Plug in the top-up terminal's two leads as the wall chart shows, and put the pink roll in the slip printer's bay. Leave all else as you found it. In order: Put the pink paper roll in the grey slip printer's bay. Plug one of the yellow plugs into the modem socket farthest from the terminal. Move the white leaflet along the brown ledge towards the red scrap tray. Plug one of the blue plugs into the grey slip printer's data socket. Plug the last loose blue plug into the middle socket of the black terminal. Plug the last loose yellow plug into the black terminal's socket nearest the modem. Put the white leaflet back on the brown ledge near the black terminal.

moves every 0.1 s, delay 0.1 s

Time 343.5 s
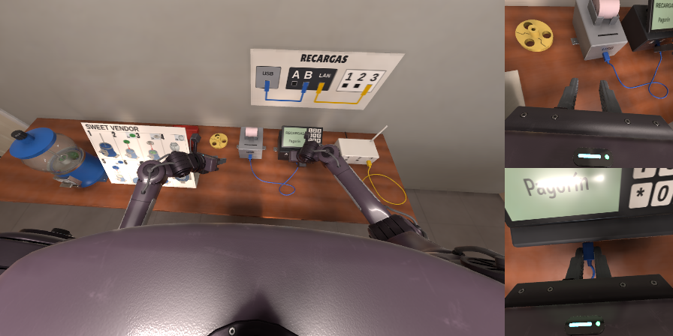C561 R550682361502593538600500494016e583609261 L461653345543573554588478459034e412616234

hold
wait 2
R500500497500500500515
R500500497500500500514
hold
hold
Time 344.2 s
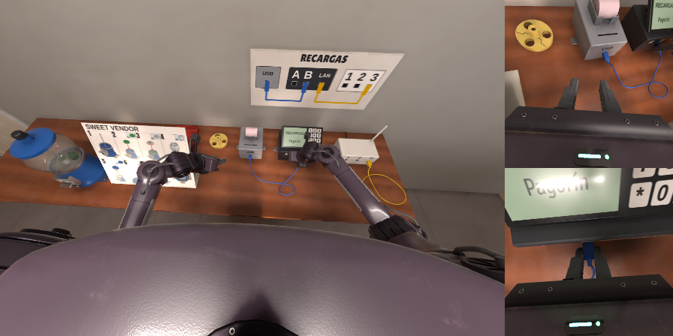C561 R550682361502592539600500494016e583609261 L461653345543573554588479459034e412616234

hold
hold
R500492497
R499479492
R496469484503496503504
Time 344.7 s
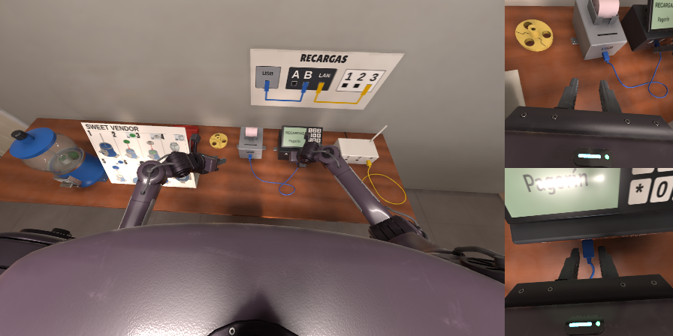C561 R550680360502592538600500494030e583609260 L461653345543573554588479459034e412616234

R490462477509490507500
R485461472513486510500
R482462470516483513500
R482465472515483513500
R484471477513485510500
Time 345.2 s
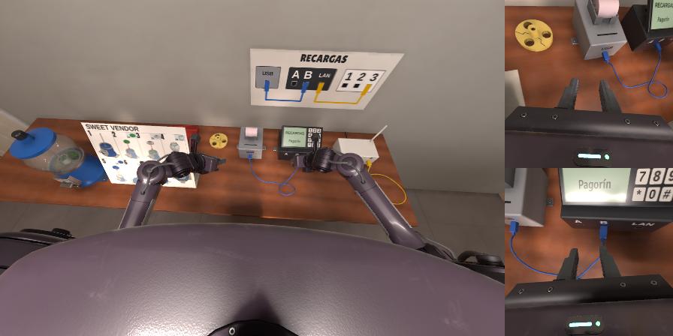C561 R545663349485585550599511511034e595607242 L461653345543573554588479459034e412616234

R489481485509490507500
R494491493
hold
hold
hold
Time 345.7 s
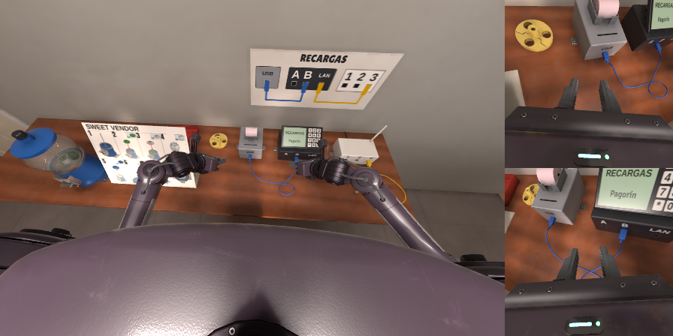C561 R539652341464573558593521532034e601602233 L461653345543573554588479459034e412616235

hold
hold
R501500499
hold
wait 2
B500498500
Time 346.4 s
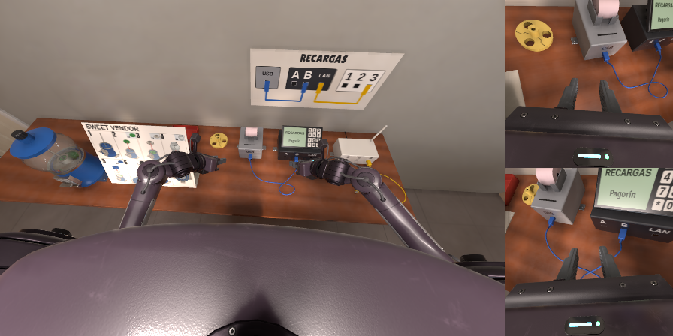C561 R540653341464573558593521532034e601602232 L461653345543573554588479459034e412616234

B500492500
B500482500
B500473500
B500465499
B500457499
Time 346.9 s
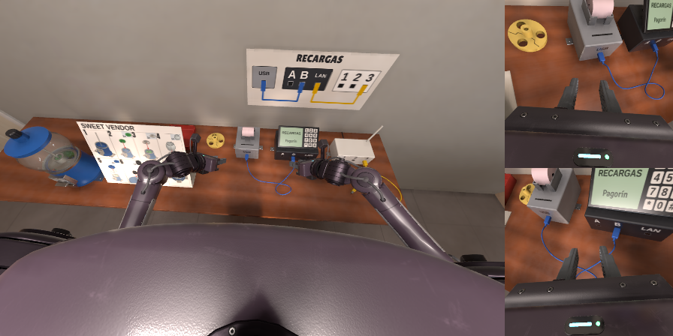C561 R540652341464573558593520532034e603602232 L462653345543573554588478459034e414616234

B500451499
B500446499
B500442499
B499440500
B499439500
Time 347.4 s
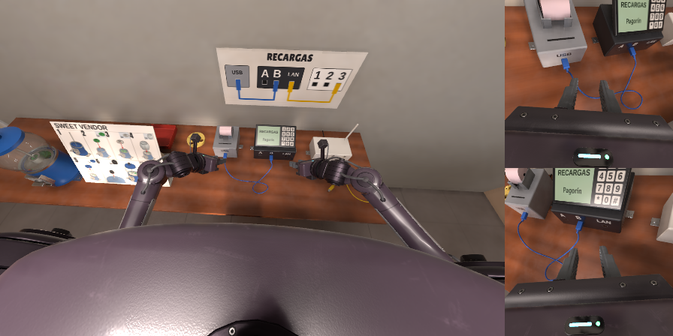C561 R540653341464573558593521532034e602602232 L461653345543573554588478459034e413616234

B500439499
B500440499
B500443499
B500447499
B500452499
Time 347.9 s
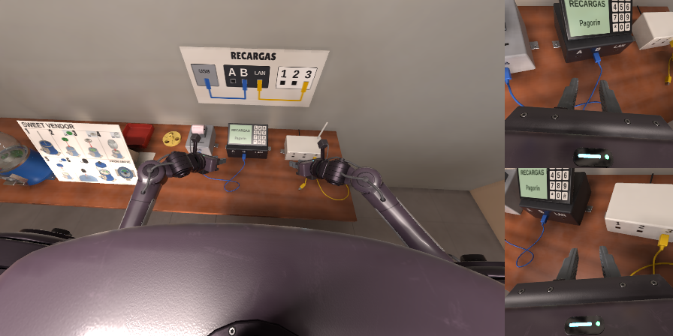C561 R539653341464573558593521532034e601602233 L461653345543573554589479459034e412616234

B499459500
B499467500
B500475500
B500484500
B500493500
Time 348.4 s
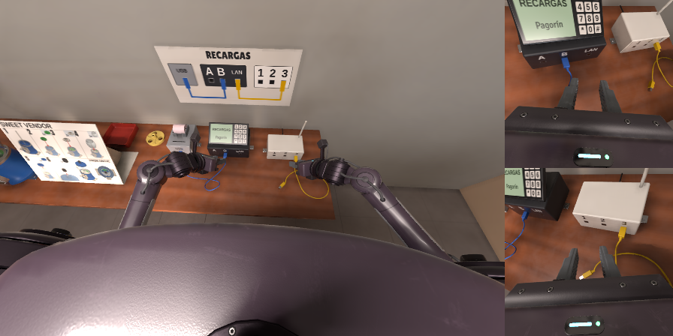C561 R539653341464573558593521532034e600602233 L460652345543573554589479459034e411616235

hold
hold
hold
hold
hold
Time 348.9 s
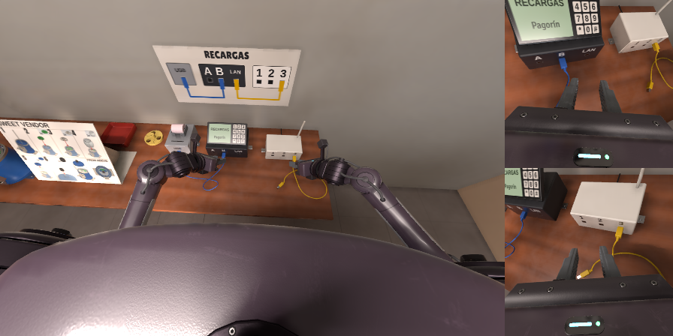C561 R540652341464573558593521532034e602602232 L461653345543573554588478459034e413616234

hold
hold
hold
R497503497498506499494
R495509495496513498500
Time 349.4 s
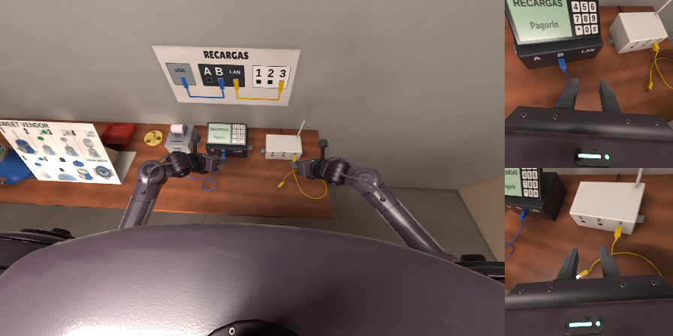C561 R540653341464573558593521532034e601602232 L461653345543573554588479459034e412616234

R492514493494519498500
R490517491493524497500
R489519489491528496500
R488520487490530496500
R488521487490531496500
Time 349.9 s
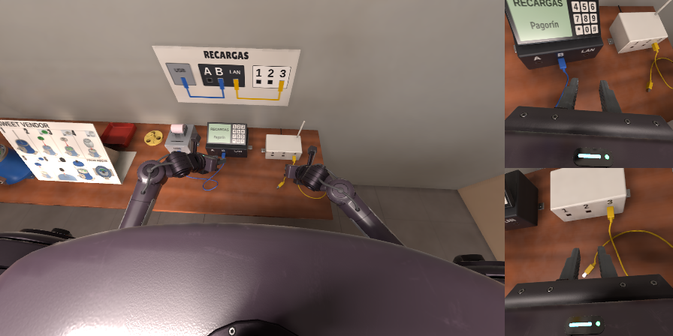C561 R536660338486580558598518497028e591610231 L461653345543573554588479459034e412616235

R489522486490531496500
R489520486491529496500
R490517487492527496500
R492513489493521497500
R493509491495515498500
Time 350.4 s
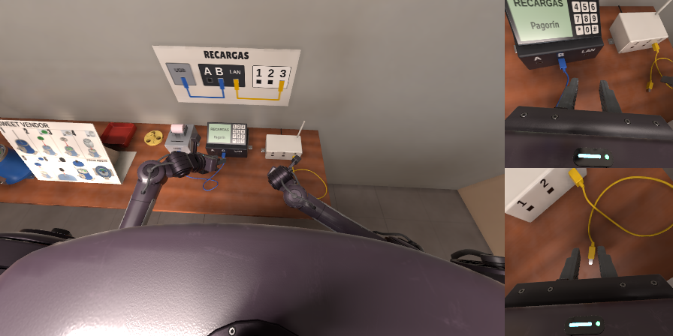C561 R529672330524590537578504438028e582613250 L461653345543573554589479459034e412616234

R496504494498508499500
R499501498
hold
hold
hold
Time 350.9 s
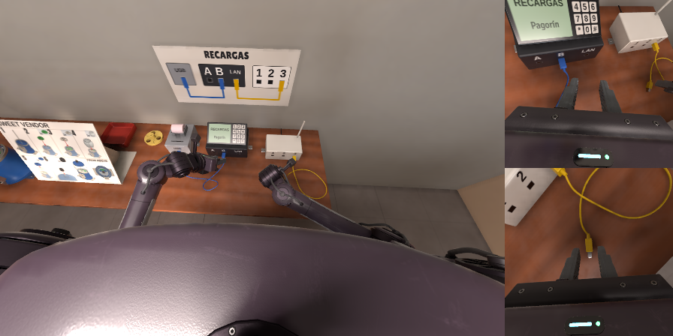C561 R527675328531591529568500427028e578614254 L461653345543573554588478459034e412616234

hold
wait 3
R501507500
R501516500499500500500
R500521500
R500522499
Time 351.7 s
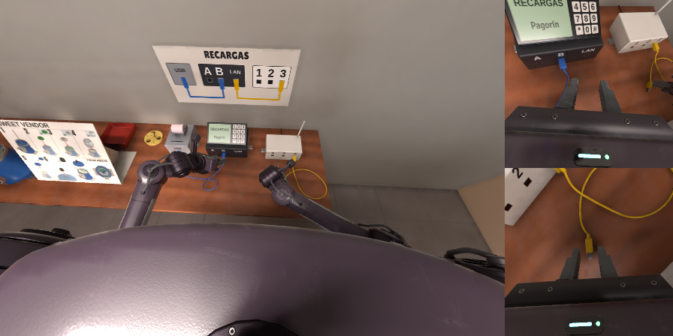C561 R527679328531591528569500427028e576614254 L461653345543573554588479459034e412616234

R501519499
R501514499
R500507499
hold
hold
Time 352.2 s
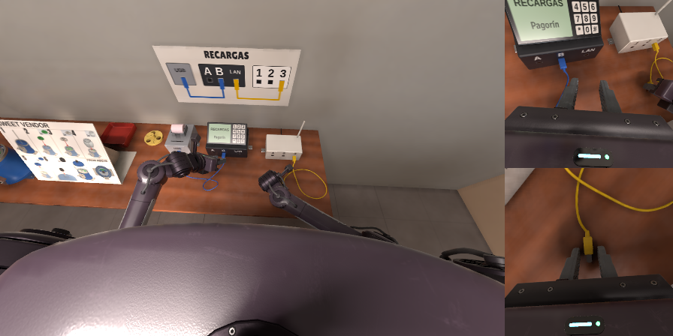C561 R527688328531591528569499427028e573616253 L461653345543573554588479459034e412616234

R500499499500500500472
hold
hold
hold
hold
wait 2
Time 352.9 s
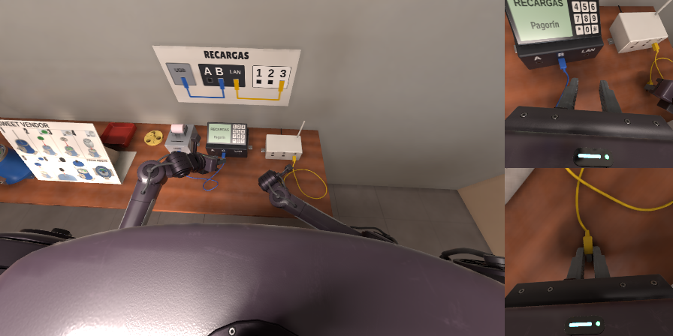C561 R527688328531591528569499427013e573616253 L461653345543573554588478459034e412616234

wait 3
R501488499
R500475499500502501500
R498466499500509503500
R495463499499517506500
R492467499498523510500
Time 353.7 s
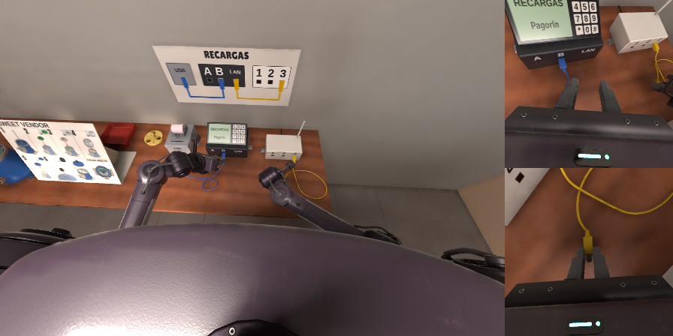C561 R527679328530592526564501423013e575615253 L461653345543573554588479459034e412616234

R489474498498527512500
R489478498498529512500
R489479498498529512500 L503498498500500499500
R489479498498529512500e481504500 L514491492500503492500
R489479499498529512500 L526483484501506484500
